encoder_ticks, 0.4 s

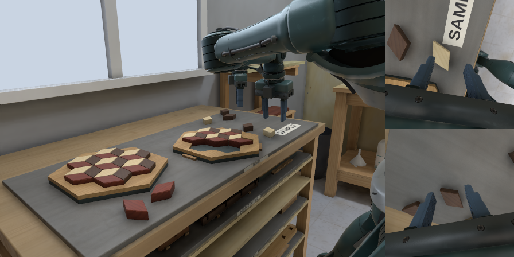R joints 89 41 -101 63 -85 80 -17, 577 -326 85, -1 -1 -100, -63 78 0, 51. L joints 79 -14 -91 76 79 -79 -2, 362 -201 84, 1 -17 -98, -100 3 -1, 51. Torso joints 431. Base. Camera -39 673 314, 63 -72 -28, -76 -65 -2
3062,2510,898,2765,1075,2959,1859,51,2949,1892,1009,2913,2949,1154,2030,51,431,0,0,2048

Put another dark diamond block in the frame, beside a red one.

3062,2510,898,2766,1075,2959,1859,51,2949,1892,1009,2913,2949,1153,2030,51,431,0,-16,2075
